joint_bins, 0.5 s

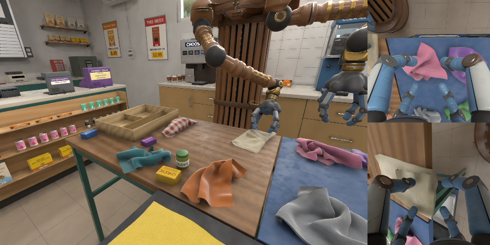R joints -34 67 -116 96 41 -99 10, 295 283 9, 59 -2 -81, -55 73 -42, 89, tips 0 -55 179, 54 0 179, 0 54 179, -55 0 179. L joints 103 93 -114 128 77 -69 -19, 380 557 159, 0 0 -100, -71 71 0, 79, tips 0 49 179, 49 0 179, 0 -49 179, -49 0 179. Torso joints 436. Base. Camera 1256 401 391, -77 -53 -36, -56 83 -2

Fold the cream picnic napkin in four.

134 128 126 124 125 135 122 117 128 128 128 128 128 128 128 128 128 128 128 128 128 128 128 128 128 128 128 103 128 128 128 128 128 128 128 128 128 128 128 128 128 128 128 128
